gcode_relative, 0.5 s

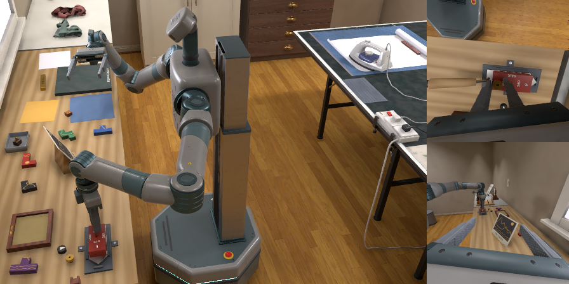R 489 -197 1082, 23 95 -23, 96 -26 -11, 128. L 459 495 869, 0 0 -100, -27 96 0, 35. Base. Camera 281 1663 2016, -15 -80 -58, -98 18 1

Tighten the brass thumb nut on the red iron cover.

T2 G91 G1 X0.7 Y-0.5 Z-0.6 A0.3 B0.0 C61.5 S35.1
